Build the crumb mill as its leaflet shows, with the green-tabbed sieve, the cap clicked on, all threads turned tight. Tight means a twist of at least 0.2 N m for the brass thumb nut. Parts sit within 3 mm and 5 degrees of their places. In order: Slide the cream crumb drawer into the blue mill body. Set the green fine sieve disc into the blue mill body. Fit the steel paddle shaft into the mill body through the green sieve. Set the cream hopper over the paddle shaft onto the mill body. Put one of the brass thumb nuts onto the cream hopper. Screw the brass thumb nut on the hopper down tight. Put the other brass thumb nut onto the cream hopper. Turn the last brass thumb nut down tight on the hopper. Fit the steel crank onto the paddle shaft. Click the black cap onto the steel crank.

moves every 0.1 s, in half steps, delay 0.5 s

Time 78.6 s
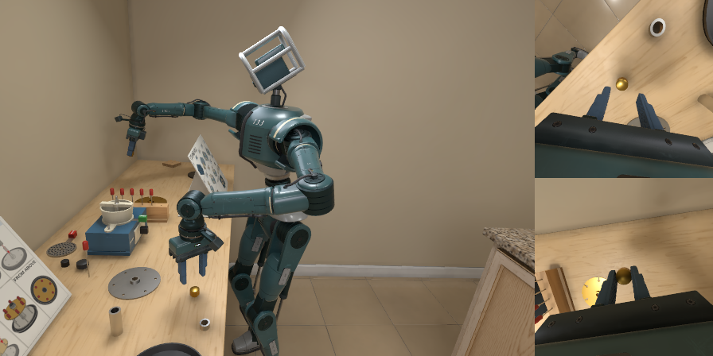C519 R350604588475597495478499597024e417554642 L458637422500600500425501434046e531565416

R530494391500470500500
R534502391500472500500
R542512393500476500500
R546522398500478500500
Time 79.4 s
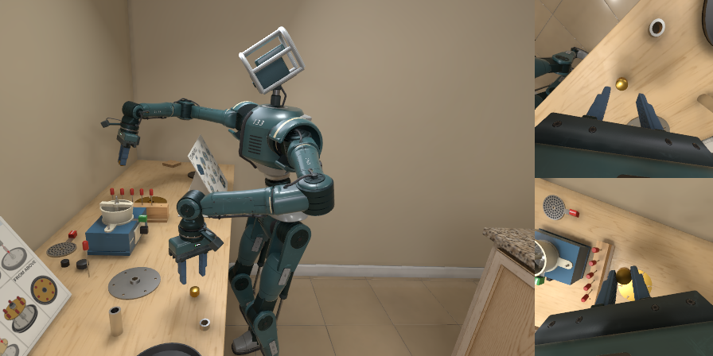C519 R364601537480597484436499576024e405552615 L458637422500600500425501434046e531565416

R539546427500488500500
R523548459500492500500
R508544486
R500528500
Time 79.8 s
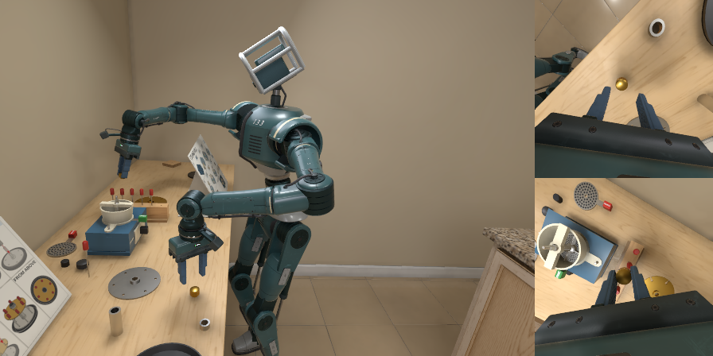C519 R373607518482597481427500568024e403555599 L458637422500600500425500434046e531565416

hold
hold
hold
R498508502498502500500
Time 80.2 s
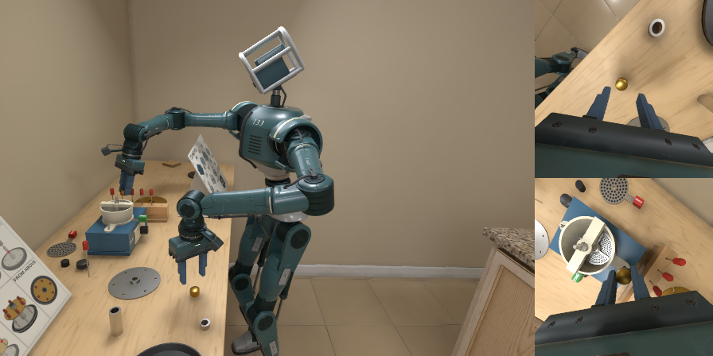C519 R379618506484597481421499562024e403560590 L458637422500600500425501434046e531565416

R498516502498504498500
R500520502
R500516500
R500516500
